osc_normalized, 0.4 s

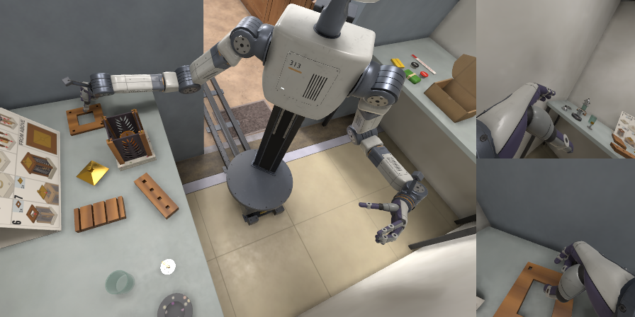R 336 -816 43, 37 -33 -87, -66 -75 0, 32, tips 15 14 124, 15 79 125, 6 44 74, -10 40 66, -22 39 60. L 384 360 177, 43 -88 -19, -85 -34 -40, 96, tips 15 12 123, 21 -106 124, 4 -106 125, -13 -107 122, -28 -104 102. Base. Camera 783 -21 855, -52 -10 -85, -38 92 12

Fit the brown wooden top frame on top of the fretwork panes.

[0.040, -0.028, -0.155, -0.003, -0.012, 0.001, 0.49, -0.001, 0.033, 0.000, 0.000, -0.032, 0.000, 0.000, 0.000, 0.000, 0.000, 0.000, 0.000, 0.000, 0.000, 0.000, 0.000, 0.000, 0.000, 0.000, 0.000, 0.000, -1.00, 0.000, 0.000, 0.000, 0.000, 0.000, 0.000, 0.000, 0.000, 0.000, 0.000, 0.000, 0.000, 0.000, 0.000, 0.000, 0.000, 0.000, 0.000]
